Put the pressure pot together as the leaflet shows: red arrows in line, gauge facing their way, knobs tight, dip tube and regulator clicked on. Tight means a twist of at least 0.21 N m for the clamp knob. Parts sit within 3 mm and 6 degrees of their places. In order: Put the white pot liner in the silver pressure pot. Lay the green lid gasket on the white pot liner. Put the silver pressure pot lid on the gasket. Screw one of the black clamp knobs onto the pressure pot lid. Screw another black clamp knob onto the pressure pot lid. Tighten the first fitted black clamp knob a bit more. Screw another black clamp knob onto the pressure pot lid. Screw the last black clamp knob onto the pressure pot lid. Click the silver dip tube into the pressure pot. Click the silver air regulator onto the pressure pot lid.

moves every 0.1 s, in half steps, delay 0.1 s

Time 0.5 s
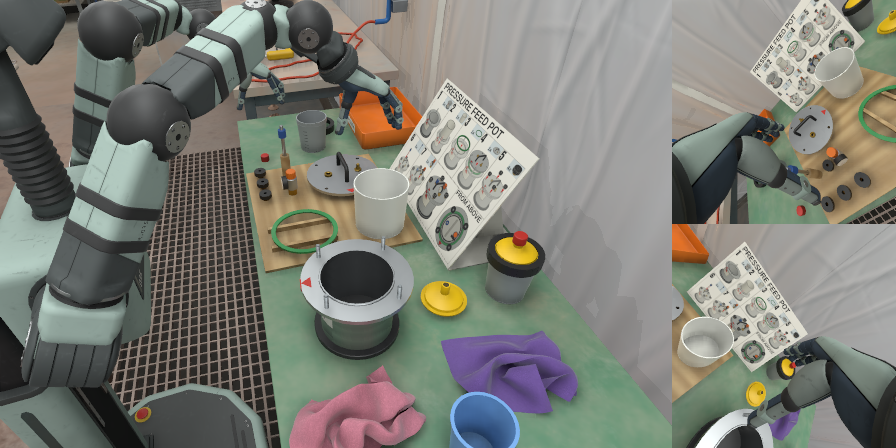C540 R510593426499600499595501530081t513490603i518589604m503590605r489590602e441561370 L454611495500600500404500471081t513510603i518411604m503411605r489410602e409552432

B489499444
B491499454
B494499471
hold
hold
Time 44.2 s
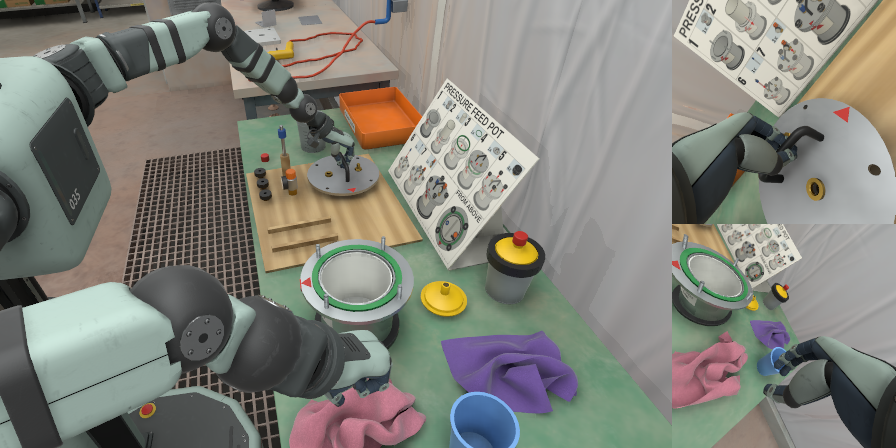C540 R500616318500600500584500555022t513522605i520556605m505556605r492534556e427549263 L501665514500600500403500475000t513462603i518457605m504460603r490456602e434565486

Li498524486r501506497
hold
hold
L498464497
L499438488500502500500r500505498
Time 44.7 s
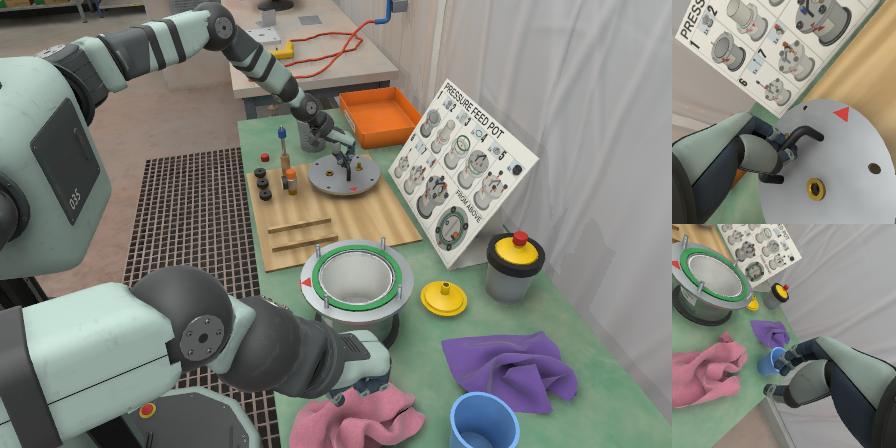C540 R500616318500600500584500555022t513522605i520556605m505556605r492534556e427549263 L501665514500600500403500475000t513462603i518456605m504460603r490457601e434565486

L501426459500514500500
L502436426500528500500
L503446408500534500500
L501456406500536500500t505468479r501505498
L505458404500538500500
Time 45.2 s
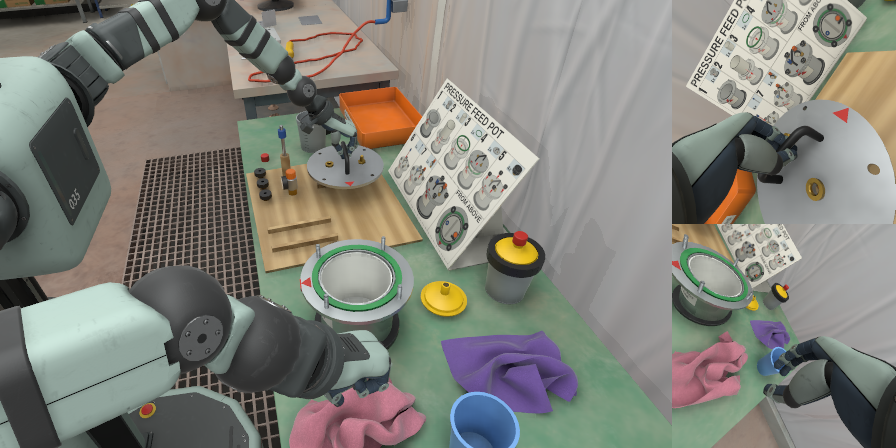C540 R500616318500600500584500555022t513522605i520556605m505556605r492534556e427549263 L501650502500600500400500491000t513462603i518456605m504460602r489457602e433550484

L503460405500536500500
L503458405500536500500r501506497
L501458406500536500500
L503458405500538500500
L503460405499538498500i498525486
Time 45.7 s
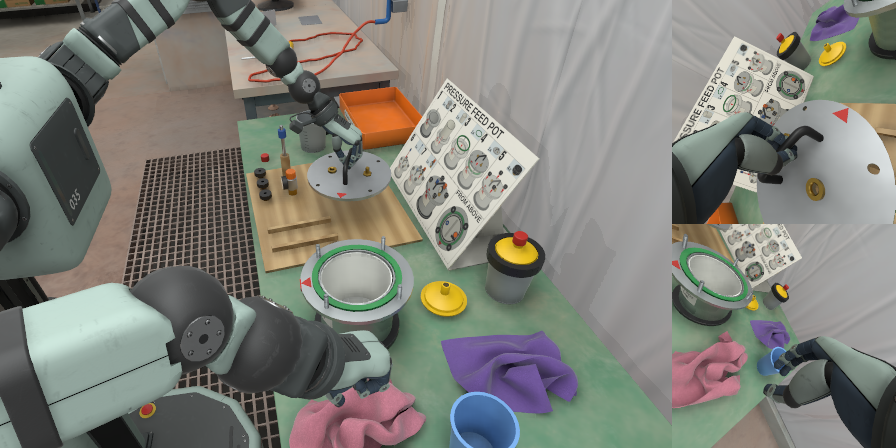C540 R500616318500600500584500555022t513522605i520556605m505556605r492534556e427549263 L503640474500600500404500528000t513462603i518456605m504460602r490458602e434539476

L503458405499538498500
L502458403500536500500
L501458406500536500500i498525485
L500458404500538500500e510486467
L503458408500536500500
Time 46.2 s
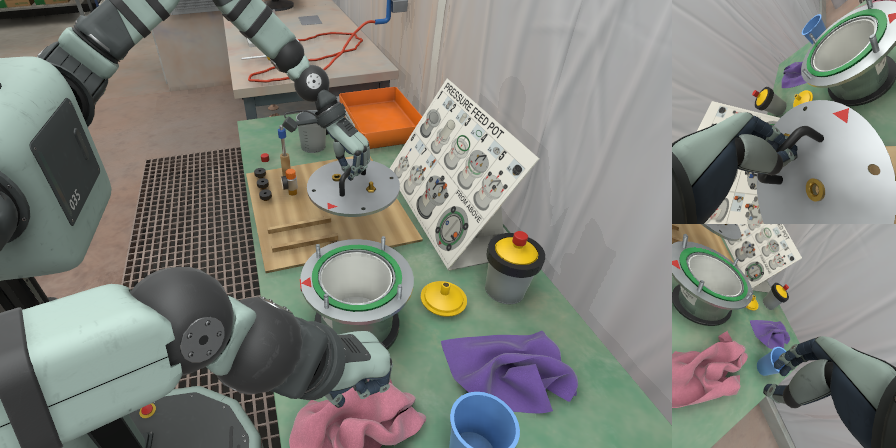C540 R500617317500600500584500555022t513522605i520556605m505556605r492534556e427549263 L503631448500600500419500559000t513462603i518457605m504460602r490458601e437532466

L501458406500536500500
L503458408499536498500
L503458405499536498500
L501458406500536500500
L501458406500538500500
